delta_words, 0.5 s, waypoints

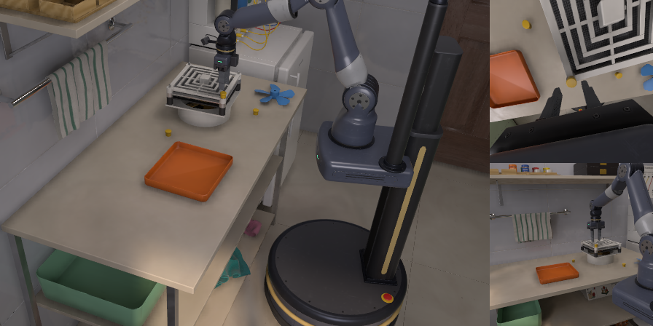R -12 886 1708, 0 100 -1, 27 1 96, 40. Base. Camera 1087, 4 58 81, 100 -7 0

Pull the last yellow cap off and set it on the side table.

R down 49 near 2 tipaway 0 B500500500
